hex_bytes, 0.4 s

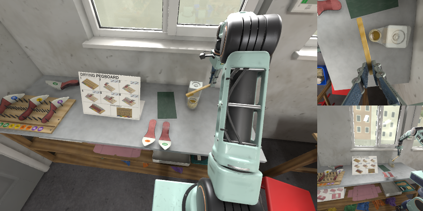R 317 487 608, 10 100 0, -4 0 100, 13. Base. Head 6 49. Camera 762, 0 75 66, 100 0 0

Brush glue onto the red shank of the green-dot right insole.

8598CF7EC80751781CEF0800800800800800
